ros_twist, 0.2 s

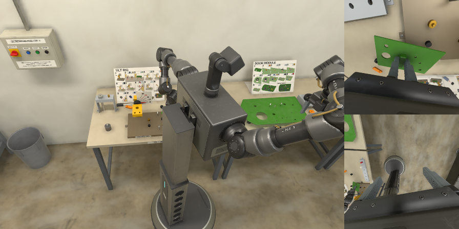R 409 -285 652, 0 0 -100, 0 -100 0, 110. L 87 482 122, 16 23 -96, -81 59 1, 15. Base. Camera -436 -650 1341, 29 64 -71, 92 -39 3

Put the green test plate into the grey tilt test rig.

right_twist: {linear: {x: 0.000, y: 0.000, z: 0.000}, angular: {x: 0.00, y: 0.00, z: 0.00}}
right_gripper: {position: 0.110}
left_twist: {linear: {x: -0.223, y: 0.017, z: 0.000}, angular: {x: 0.08, y: -0.04, z: 0.61}}
left_gripper: {position: 0.008}
cmd_vel: {linear: {x: 0.000, y: 0.000}, angular: {z: 0.00}}
